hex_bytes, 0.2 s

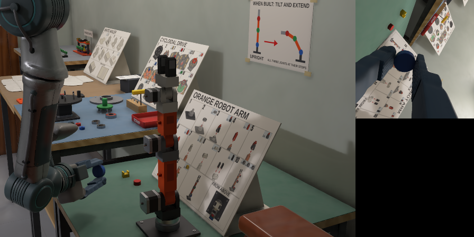R -210 439 1101, 40 14 91, -25 -94 25, 32. Base. Camera 567, 0 27 96, 100 0 0

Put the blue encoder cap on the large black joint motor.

6106E37158305D87ADBFA800800800
